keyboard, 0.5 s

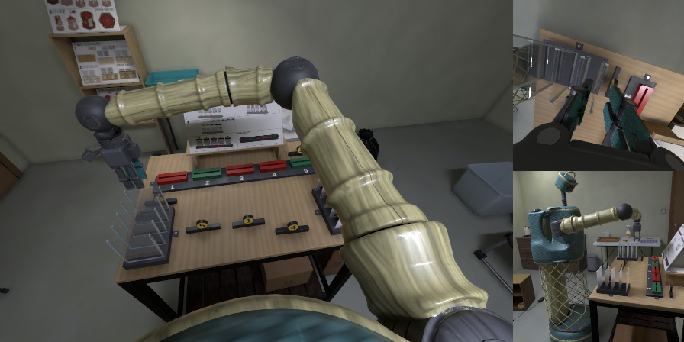R -386 494 474, 0 100 0, -17 0 99, 30. Base. Head -19 44. Camera 673, 0 69 72, 100 0 0

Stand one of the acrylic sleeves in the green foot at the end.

> d1 f16 q1 x4
